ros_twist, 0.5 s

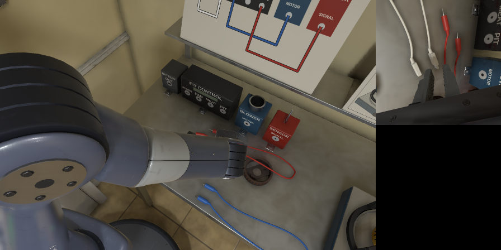R 443 -265 55, 49 8 -87, 86 11 50, 18. Base. Camera 126 -274 671, 51 17 -84, 31 -95 -1

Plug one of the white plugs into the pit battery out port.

twist: {linear: {x: 0.004, y: 0.021, z: -0.029}, angular: {x: -0.01, y: 0.00, z: 0.05}}
gripper: {position: 0.018}
cmd_vel: {linear: {x: 0.000, y: 0.000}, angular: {z: 0.000}}
